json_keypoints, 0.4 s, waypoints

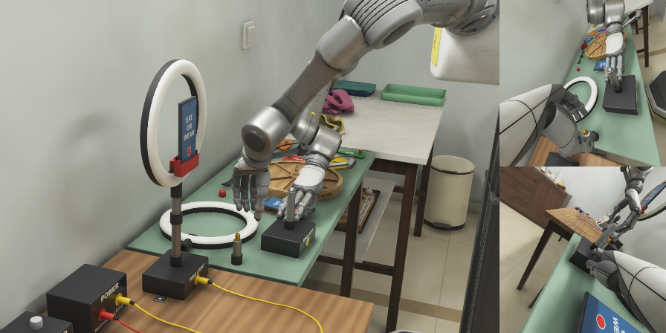R 405 150 791, 5 17 -99, 23 96 17, 40, tips 30 105 101, 29 155 104, 5 166 110, -19 156 105. L 482 422 922, -4 5 -100, -53 84 7, 43, tips 14 -21 134, 25 -81 135, 7 -81 135, -11 -81 131. Base. Camera 173 1708 1490, 23 -91 -33, -97 -26 4
{"right": {"points": [399.4, 130.2, 909.5, 398.1, 121.6, 786.2, 411.7, 178.8, 796.5], "thumb": [30.4, 104.6, 101.1], "index": [28.7, 154.8, 104.4], "middle": [4.8, 166.1, 109.5], "ring": [-19.3, 156.3, 105.4]}, "left": {"points": [487.7, 416.3, 1042.1, 465.5, 449.1, 924.5, 499.2, 395.6, 920.3], "thumb": [13.7, -21.0, 134.4], "index": [25.0, -80.6, 135.4], "middle": [6.7, -80.7, 135.2], "ring": [-11.2, -81.2, 131.5]}, "base": [0.0, 0.0, 0.000]}

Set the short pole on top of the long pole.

{"right": {"points": [401.6, 133.0, 903.8, 399.7, 125.9, 782.0, 410.4, 168.5, 787.4], "thumb": [30.3, 104.6, 101.1], "index": [28.8, 155.2, 104.1], "middle": [0.7, 148.6, 125.4], "ring": [-19.2, 156.5, 105.1]}, "left": {"points": [519.9, 425.4, 1009.5, 498.7, 449.0, 889.5, 540.5, 401.2, 889.6], "thumb": [13.5, -21.3, 134.4], "index": [25.0, -80.0, 135.4], "middle": [6.7, -80.1, 135.5], "ring": [-11.2, -80.8, 131.4]}, "base": [-0.1, -0.1, 0.000]}
